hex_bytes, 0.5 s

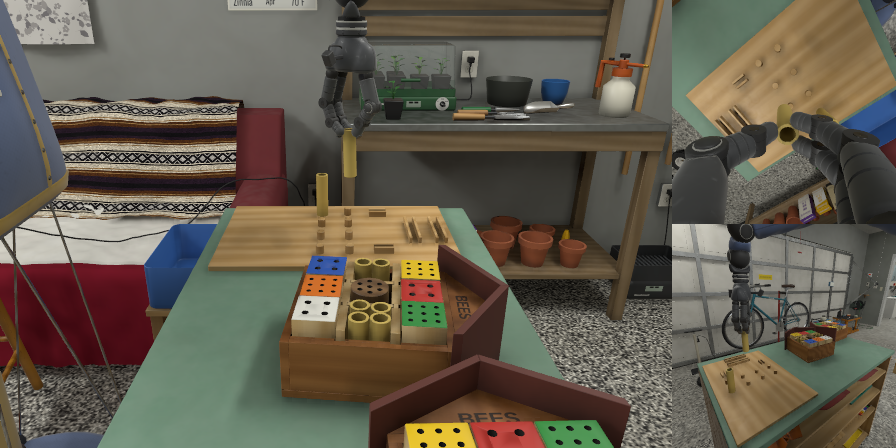R 29 244 1110, 0 100 0, -77 0 64, 13, tips 0 -18 176, 15 16 177, -15 20 178. Base. Camera 1319, 0 38 92, 100 0 0

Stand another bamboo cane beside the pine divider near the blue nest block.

C6D4248077DA80C576FFF80080080080080D802800800800800800800
